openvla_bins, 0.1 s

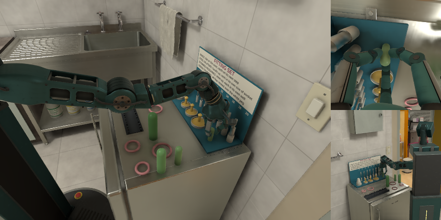R 190 88 753, 2 80 60, -99 -4 9, 14, tips 0 -16 152, 13 7 152, -13 8 152. Base. Camera 588, 2 -79 -61

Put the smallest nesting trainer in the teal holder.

128 128 128 128 128 128 0 128 125 129 132 130 130 125 130 130 128 128 128
